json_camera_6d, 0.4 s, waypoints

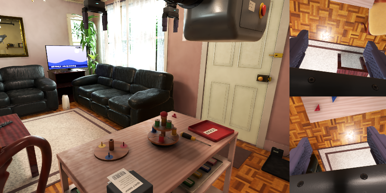R 157 -411 1096, -1 96 27, -73 18 -66, 94. L -251 -356 915, -1 96 27, -73 18 -66, 94. Base. Camera 1330, 1 -96 -27
{"right": {"position": [0.157, -0.411, 1.096], "rotation": [0.686, 0.197, -0.700, -0.727, 0.178, -0.663], "gripper": 0.094}, "left": {"position": [-0.251, -0.356, 0.915], "rotation": [0.686, 0.198, -0.700, -0.727, 0.178, -0.663], "gripper": 0.094}, "base": [0.000, 0.000, 0.000]}

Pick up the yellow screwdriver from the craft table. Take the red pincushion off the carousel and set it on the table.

{"right": {"position": [0.167, -0.396, 1.084], "rotation": [0.839, 0.149, -0.523, -0.543, 0.220, -0.810], "gripper": 0.054}, "left": {"position": [-0.227, -0.347, 0.915], "rotation": [0.496, 0.234, -0.836, -0.868, 0.127, -0.480], "gripper": 0.063}, "base": [0.000, 0.000, 0.000]}
